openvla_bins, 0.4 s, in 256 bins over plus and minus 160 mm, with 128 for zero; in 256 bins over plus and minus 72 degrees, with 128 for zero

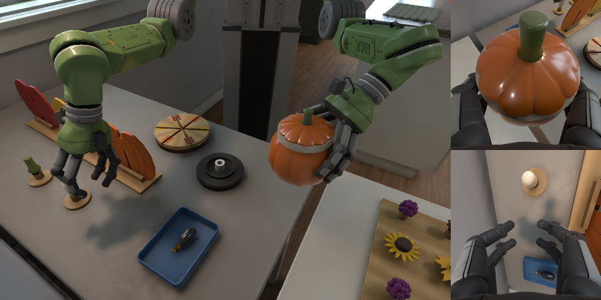R -288 70 553, -19 87 46, 50 -32 80, 36, tips 18 -26 147, 18 26 147, -18 26 147, -18 -26 146. L 164 3 535, -65 70 30, -34 -62 71, 122, tips 18 70 147, 18 -68 147, -18 -67 147, -18 68 147. Base. Camera 528, 0 -75 -66

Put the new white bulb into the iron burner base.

89 112 150 152 99 89 74 128 128 128 128 128 128 128 128 128 128 128 128 128 128 128 128 128 128 218 128 128 128 128 128 128 128 128 128 128 128 128 128 128 128
